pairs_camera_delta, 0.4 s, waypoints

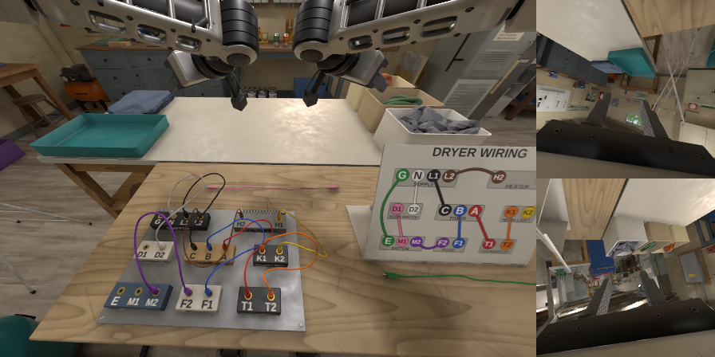R 229 -217 402, 77 0 64, -51 -61 61, 50. L -191 -217 403, -70 -6 71, -61 56 -56, 50. Base. Head 0 45. Camera 1294, 0 -71 -71

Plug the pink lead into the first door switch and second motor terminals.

R: position x=+3 y=+106 z=+114 rotation rx=-4.3 ry=+3.4 rz=+18.5 | L: position x=-8 y=+107 z=+114 rotation rx=-5.8 ry=-4.2 rz=-18.5 | base forward=+0 left=+0 turn_left=+0.0
